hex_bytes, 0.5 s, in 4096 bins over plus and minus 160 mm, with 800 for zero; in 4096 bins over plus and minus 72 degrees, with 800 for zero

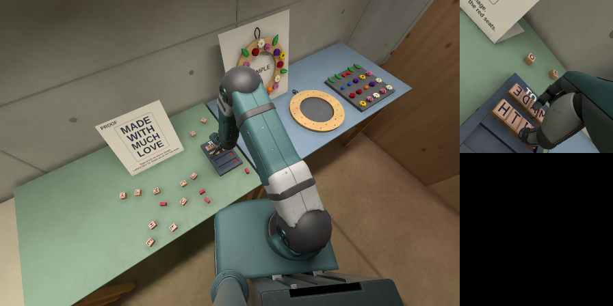R -64 878 523, 9 100 4, -54 2 84, 21, tips 15 22 124, 15 73 125, 6 44 70. Base. Camera 945, 0 87 49, 100 0 0

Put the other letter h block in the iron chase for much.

E3A7E577B8288E67B8C7E8008008008008008008007FD822800800800
